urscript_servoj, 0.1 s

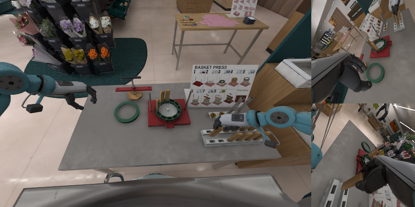R joints 13 87 -44 118 96 -28 -53, 337 -331 181, 13 -4 -99, 42 91 2, 10, tips 14 29 124, 24 66 126, 6 44 123. L joints 26 58 -16 121 74 -77 -7, 416 271 312, 0 0 -100, -70 71 0, 35, tips 15 -22 124, 24 -72 125, 7 -72 125. Torso joints 408. Base. Head -3 53. Camera 112 -4 696, 60 -3 -80, -5 -100 0
servoj([0.2328, 1.5123, -0.7730, 2.0614, 1.6830, -0.4830, -0.9288]) # right
rq_move(227) # right
set_thumb([0.014, 0.029, 0.124]) # right
set_index([0.024, 0.066, 0.126]) # right
set_middle([0.006, 0.044, 0.123]) # right
servoj([0.4617, 1.0180, -0.2711, 2.1162, 1.2890, -1.3353, -0.1241]) # left
rq_move(161) # left
set_thumb([0.015, -0.022, 0.124]) # left
set_index([0.024, -0.072, 0.125]) # left
set_middle([0.007, -0.072, 0.125]) # left
set_torso([0.408])
set_base([0.000, 0.000, 0.0000])
set_head([-0.0514, 0.9230])

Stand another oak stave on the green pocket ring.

servoj([0.2794, 1.4164, -0.7559, 2.1235, 1.2553, -0.5358, -0.3858]) # right
rq_move(255) # right
set_thumb([0.016, 0.043, 0.121]) # right
set_index([0.022, 0.053, 0.123]) # right
set_middle([0.006, 0.043, 0.122]) # right
set_thumb([0.015, -0.021, 0.124]) # left
set_middle([0.006, -0.072, 0.125]) # left
